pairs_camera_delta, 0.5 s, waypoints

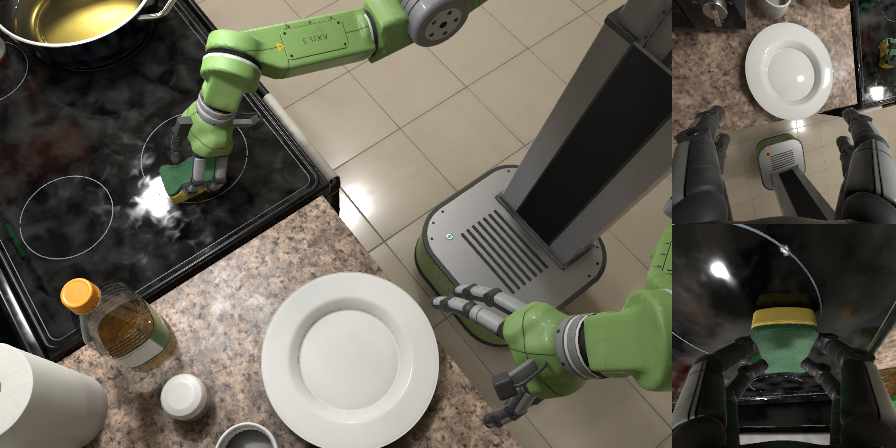R -245 -91 955, -41 52 74, 40 84 -37, 44, tips 18 -29 147, 18 30 147, -18 28 147, -18 -28 147. L 168 155 664, -42 25 87, -40 -91 7, 126, tips 18 74 147, 18 -74 147, -18 -74 147, -18 74 147. Camera 877, 0 -41 -91

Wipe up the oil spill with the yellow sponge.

R: position x=-3 y=+6 z=-1 rotation rx=-0.1 ry=+0.3 rz=+0.8 grip=-16 thumb thumb_x=+0 thumb_y=+5 thumb_z=-1 index index_x=+0 index_y=-7 index_z=-1 middle middle_x=+0 middle_y=-4 middle_z=-1 ring ring_x=+0 ring_y=+3 ring_z=-1 | L: position x=+0 y=+0 z=+0
